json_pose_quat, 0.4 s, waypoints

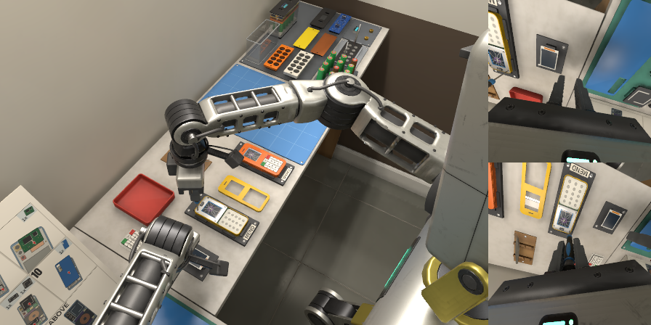R 500 40 107, 0 0 -100, -68 73 0, 16. L 426 178 61, 20 -7 -98, -22 97 -11, 20. Base. Camera 160 307 759, 38 -48 -79, -76 -65 3
{"right": {"position": [0.500, 0.040, 0.107], "rotation": [0.000, -0.368, 0.930, 0.000], "gripper": 0.016}, "left": {"position": [0.426, 0.178, 0.061], "rotation": [0.094, -0.115, 0.988, -0.044], "gripper": 0.020}, "base": [0.000, 0.000, 0.000]}

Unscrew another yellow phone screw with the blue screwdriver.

{"right": {"position": [0.500, 0.040, 0.110], "rotation": [0.001, -0.354, 0.935, -0.001], "gripper": 0.000}}
